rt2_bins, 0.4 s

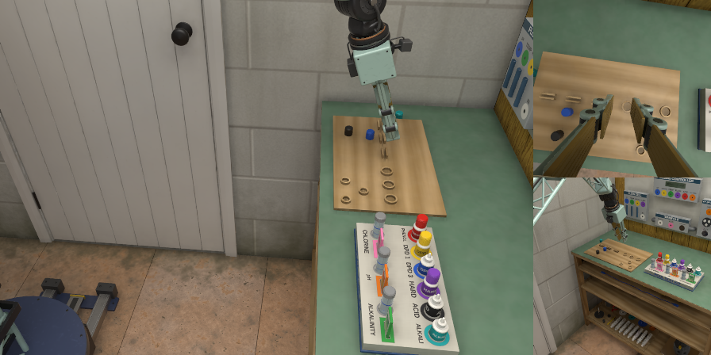R 1078 377 141, 34 0 -94, 1 -100 0, 35. Camera 887 -667 821, -9 76 -64, 99 11 0

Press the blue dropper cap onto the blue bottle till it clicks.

0 113 199 119 127 127 127 205
